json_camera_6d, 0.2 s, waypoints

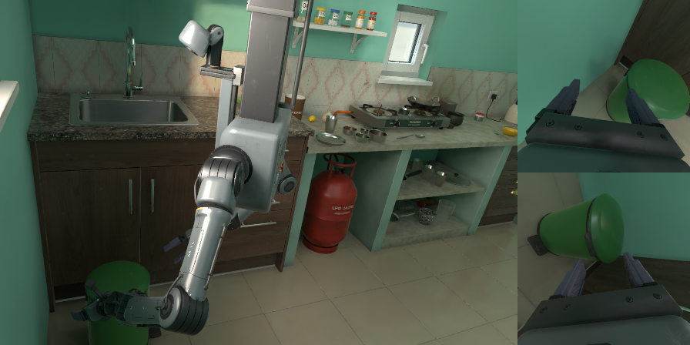R -364 342 1632, -85 51 -11, -37 -74 -56, 70. L -572 448 1300, -74 24 63, 54 -34 77, 83. Base. Camera 1481, 13 -90 -41
{"right": {"position": [-0.364, 0.342, 1.632], "rotation": [0.368, 0.434, -0.822, -0.372, -0.742, -0.558], "gripper": 0.070}, "left": {"position": [-0.572, 0.448, 1.300], "rotation": [-0.396, -0.910, -0.122, 0.545, -0.339, 0.767], "gripper": 0.083}, "base": [0.000, 0.000, 0.000]}

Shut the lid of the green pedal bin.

{"done": true}
